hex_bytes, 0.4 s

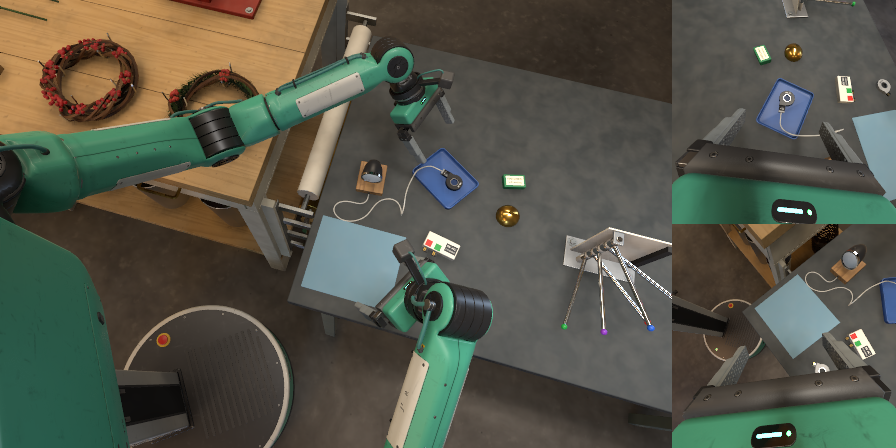R 89 785 161, -37 86 35, 70 1 71, 110. L 217 850 499, 53 77 -36, -57 1 -82, 110. Camera 1850, 0 94 33, 100 0 0

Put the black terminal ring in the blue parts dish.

8018018018008007FF0127FA8007E28067FA803006
